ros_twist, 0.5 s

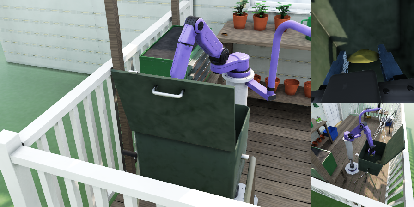R 412 204 888, -13 17 -98, -79 -61 0, 59. Camera 989 1410 1826, -29 -81 -52, -93 37 -6

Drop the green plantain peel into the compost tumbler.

twist: {linear: {x: -0.009, y: 0.011, z: -0.136}, angular: {x: 0.00, y: 0.00, z: 0.00}}
gripper: {position: 0.049}
